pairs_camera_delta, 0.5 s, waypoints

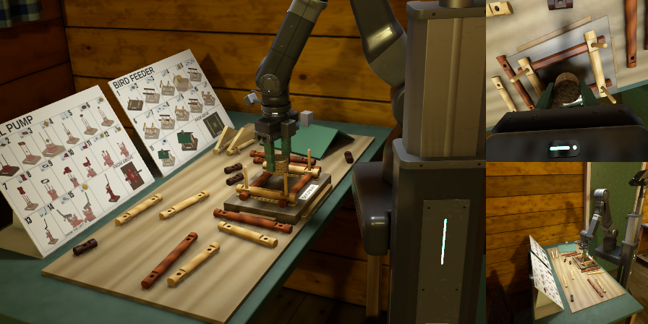R 86 2 1435, 6 92 39, 67 -33 66, 47. Base. Camera 669, -6 -92 -39

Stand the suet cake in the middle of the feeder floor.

position x=+0 y=+9 z=+3 rotation rx=-0.2 ry=-0.1 rz=+0.1 grip=-1 | base forward=+0 left=+0 turn_left=+0.0
